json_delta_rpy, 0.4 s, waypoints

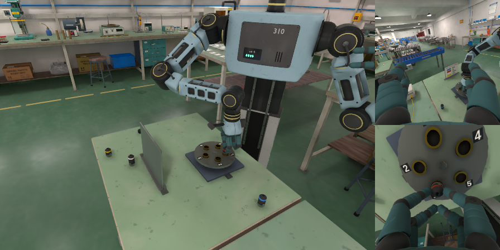R 274 -33 79, -6 7 -100, -81 -58 1, 18, tips 19 -17 131, 19 17 131, -19 6 127, -19 -6 127. L 310 290 476, 49 -87 -7, -87 -47 -16, 112, tips 19 66 131, 19 -66 131, -19 -66 131, -19 66 131. Base. Camera 975 134 596, -76 -40 -51, -47 88 2

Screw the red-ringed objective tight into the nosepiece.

{"right": {"position": {"x": 17.6, "y": 2.6, "z": -0.3}, "rotation": {"roll": 0.1, "pitch": -0.1, "yaw": -60.9}, "grip": 0.03, "thumb": {"thumb_x": -0.3, "thumb_y": 11.5, "thumb_z": -4.1}, "index": {"index_x": 0.0, "index_y": -18.1, "index_z": -7.0}, "middle": {"middle_x": 0.0, "middle_y": -4.7, "middle_z": -2.1}, "ring": {"ring_x": 0.0, "ring_y": 4.1, "ring_z": -2.3}}, "left": {"position": {"x": -0.3, "y": 0.2, "z": 0.0}, "rotation": {"roll": 0.0, "pitch": -0.1, "yaw": 0.0}}, "base": {"forward": -0.1, "left": 0.1, "turn_left": 0.0}}
